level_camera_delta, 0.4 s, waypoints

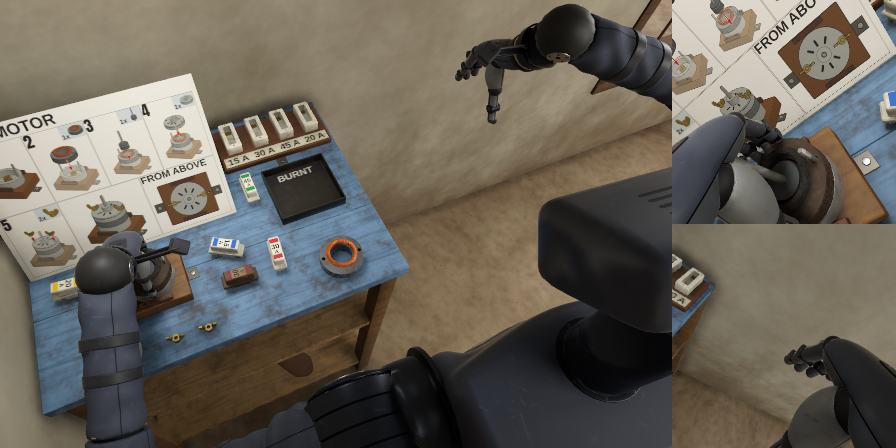R 279 572 649, 0 100 0, -32 0 95, 96, tips 15 -12 123, 21 106 124, 4 106 125, -13 107 122, -28 104 102. L -326 770 379, 0 100 0, 41 0 -91, 81, tips 16 1 125, 21 -96 126, 4 -96 125, -13 -93 121, -28 -92 108. Base. Camera 844, 3 84 54, 100 -3 0

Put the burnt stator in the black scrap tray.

R500500500 L499485501500500500485t501464497i499521501m501511500r500501500l499498499 B500500500
